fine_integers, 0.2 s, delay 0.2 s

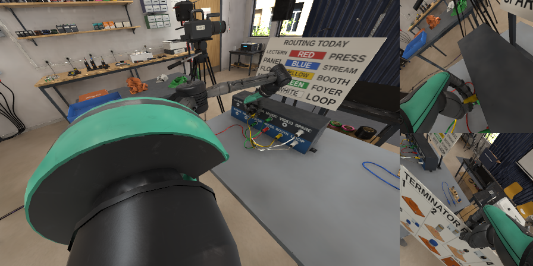R 581 -330 373, -6 0 -100, 71 70 -4, 0, tips 15 40 125, 21 53 126, 4 51 123, -13 48 122, -27 49 108. L 501 533 107, 7 -10 -99, 34 -93 12, 9, tips 13 -33 125, 23 -56 126, 7 -58 125, -10 -43 55, -22 -41 51. Base. Head 69 37. Camera 71 81 479, 23 74 -63, 93 -36 -9
58098,-33035,37281,-11924,-28439,357,0,1530,4014,12452,2092,5285,12608,363,5102,12291,-1299,4752,12180,-2722,4949,10835,50132,53337,10694,29841,5339,856,925,1293,-3281,12461,2334,-5622,12551,696,-5792,12517,-978,-4284,5549,-2176,-4148,5064,0,0,0,12037,6517

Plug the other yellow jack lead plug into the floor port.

58185,-33004,37329,-11923,-28438,356,2,1461,7310,10755,1830,2864,11302,427,4588,11997,-1164,4239,11925,-2726,4944,10832,48552,52810,10691,29843,5296,920,1374,1249,-3032,12492,2362,-5904,12590,637,-6110,12563,-994,-4266,5560,-2138,-4148,5066,9,3,1,12026,6512
